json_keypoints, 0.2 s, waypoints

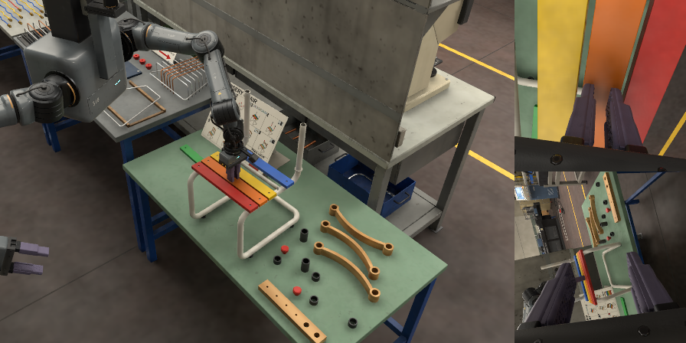R 283 -648 437, 75 50 -43, -28 -34 -90, 56. L 562 21 294, 0 0 -100, -41 -91 0, 16. Base. Camera 1133 -1313 1593, -25 71 -66, 93 36 3
{"right": {"points": [193.1, -708.2, 488.4, 294.3, -635.4, 471.2, 272.6, -661.2, 402.9]}, "left": {"points": [562.9, 20.4, 414.5, 555.1, 4.4, 294.5, 569.8, 36.9, 294.5]}, "base": [0.0, 0.0, 0.000]}

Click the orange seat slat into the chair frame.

{"right": {"points": [192.9, -708.1, 489.0, 294.1, -635.2, 471.8, 272.4, -661.1, 403.4]}, "left": {"points": [554.6, 28.2, 443.4, 538.2, -9.9, 324.8, 567.2, 58.6, 322.1]}, "base": [-0.1, 0.0, 0.000]}
